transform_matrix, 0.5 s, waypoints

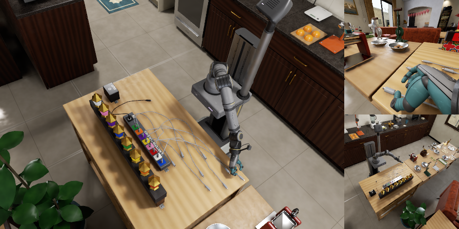R 314 541 32, -16 66 -73, 98 16 -7, 14, tips 14 20 90, 14 58 91, 5 37 62. Base. Camera 1068 813 1444, -38 -47 -80, -82 57 5
matrix: -0.074 0.984 -0.159 0.314 0.730 0.162 0.663 0.541 0.679 -0.067 -0.731 0.032; gripper: 0.014; thumb: 0.014 0.020 0.090; index: 0.014 0.058 0.091; middle: 0.005 0.037 0.062
base: 0.000 0.000 0.000

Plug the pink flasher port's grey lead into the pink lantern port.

matrix: -0.074 0.984 -0.159 0.312 0.731 0.162 0.663 0.554 0.679 -0.067 -0.731 0.020; gripper: 0.013; thumb: 0.014 0.022 0.090; index: 0.014 0.056 0.091; middle: 0.005 0.037 0.063
